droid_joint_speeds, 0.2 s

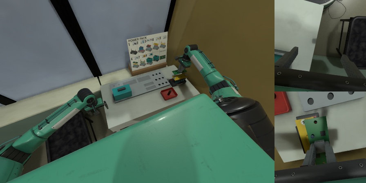R joints 24 55 -9 70 54 -95 84, 545 -666 882, 0 0 -100, 100 -9 0, 23. L joints 43 34 -68 110 52 -96 67, 473 122 845, 0 0 -100, 0 100 0, 110. Torso joints 716. Base. Camera 120 -31 1494, 50 -23 -83, -41 -91 0

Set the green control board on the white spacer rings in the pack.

[-0.45, 0.13, 0.22, 0.34, 0.14, 0.05, 0.13, 1.00, 0.00, 0.00, 0.00, -0.01, 0.00, 0.00, 0.00, 0.00, 0.000, 0.000, 0.000, 0.00]
